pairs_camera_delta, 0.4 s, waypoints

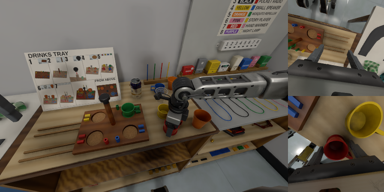R 123 134 464, 0 75 66, 41 -60 68, 82. L -360 55 245, 0 75 66, -98 14 -17, 76. Base. Head -13 41. Camera 445, 0 -75 -66

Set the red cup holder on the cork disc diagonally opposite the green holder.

R: position x=+0 y=-1 z=+0 grip=-26 | L: position x=+0 y=+0 z=+0
